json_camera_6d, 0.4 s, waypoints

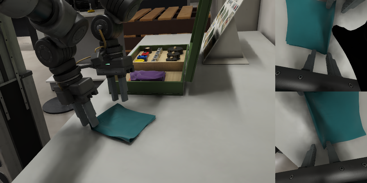R -131 81 655, 31 88 36, 78 -2 -63, 28. L -55 17 734, 15 96 24, -79 -3 61, 28. Base. Camera 356, -9 -91 -41
{"right": {"position": [-0.131, 0.081, 0.655], "rotation": [0.545, -0.473, 0.692, 0.778, -0.023, -0.628], "gripper": 0.028}, "left": {"position": [-0.055, 0.017, 0.734], "rotation": [-0.589, 0.286, -0.756, -0.794, -0.030, 0.607], "gripper": 0.028}, "base": [0.000, 0.000, 0.000]}

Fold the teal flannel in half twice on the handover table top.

{"right": {"position": [-0.131, 0.081, 0.655], "rotation": [0.545, -0.473, 0.692, 0.778, -0.023, -0.628], "gripper": 0.028}, "left": {"position": [-0.009, 0.027, 0.714], "rotation": [-0.535, 0.390, -0.749, -0.839, -0.143, 0.525], "gripper": 0.025}, "base": [0.000, 0.000, 0.000]}
